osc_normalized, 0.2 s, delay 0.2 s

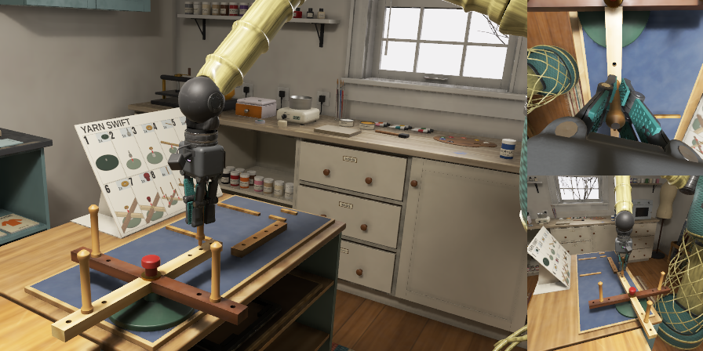R 746 -35 151, 0 0 -100, 84 -55 0, 8. Base. Camera 376 868 525, 25 -93 -28, -96 -27 4

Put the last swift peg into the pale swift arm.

[0.011, 0.017, -0.006, -0.005, 0.003, 0.000, 1.00, 0.000, 0.000, 0.000]
